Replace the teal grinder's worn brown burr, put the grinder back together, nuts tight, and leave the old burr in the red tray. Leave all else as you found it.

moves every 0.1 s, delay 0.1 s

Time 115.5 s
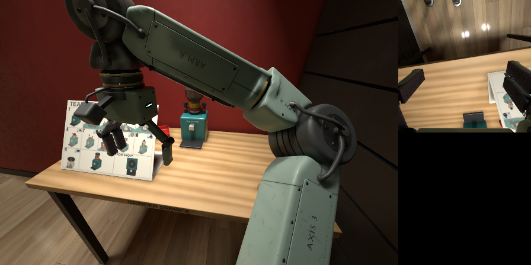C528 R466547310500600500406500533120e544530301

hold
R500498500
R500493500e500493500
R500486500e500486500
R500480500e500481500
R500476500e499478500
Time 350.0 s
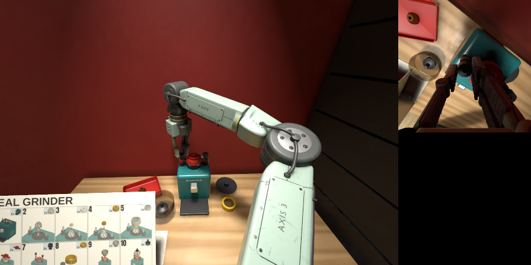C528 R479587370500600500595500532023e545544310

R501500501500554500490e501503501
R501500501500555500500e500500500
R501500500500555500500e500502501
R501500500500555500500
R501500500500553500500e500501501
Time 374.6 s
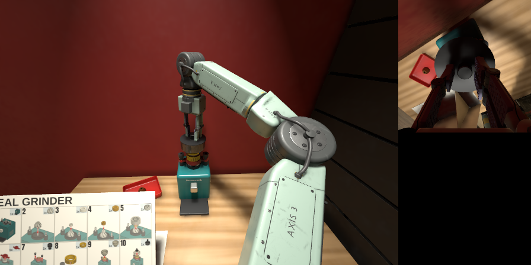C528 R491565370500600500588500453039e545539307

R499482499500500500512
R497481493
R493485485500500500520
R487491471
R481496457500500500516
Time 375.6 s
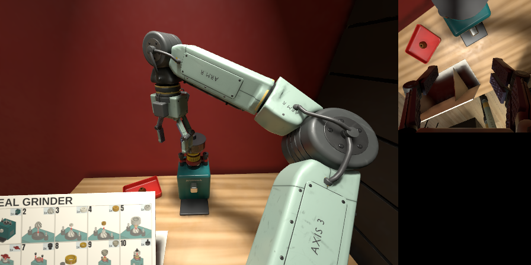C528 R475557333500600501588500453092e550532299

R489500474e499499499
R493500486
hold
hold
hold
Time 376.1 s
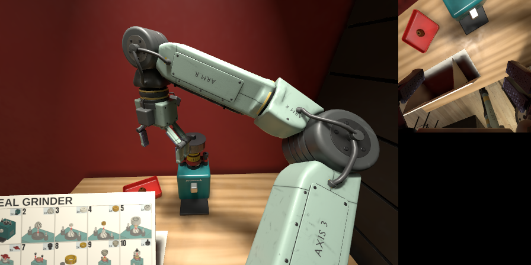C528 R473557328500600500588500453120e550532298

hold
hold
hold
hold
hold
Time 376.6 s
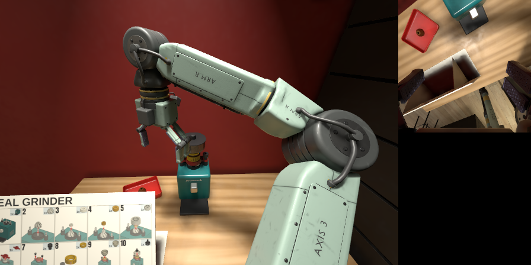C528 R473557328500600500588500453120e550532298

hold
hold
hold
hold
hold
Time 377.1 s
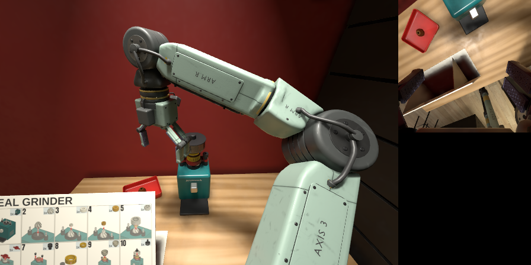C528 R473557328500600500588500453120e550532298

done
